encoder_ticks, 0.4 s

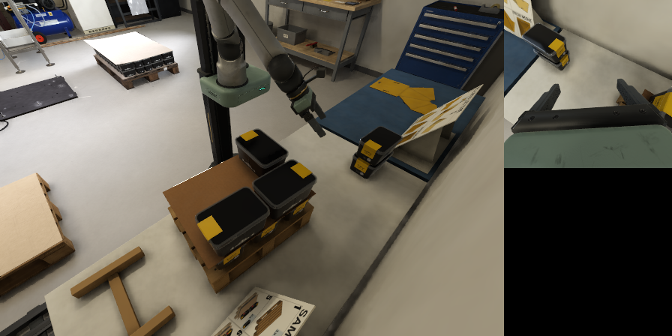R joints 57 35 49 111 26 14 -81, 624 -87 1043, 62 32 -72, 55 -83 10, 110. Torso joints 569. Base. Camera 924 -679 1484, -51 47 -73, 68 74 0
2700,2451,2601,3311,2339,2207,1129,110,569,0,0,2048

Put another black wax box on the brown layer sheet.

2595,2537,2606,3224,2263,2262,1077,110,569,0,0,2048
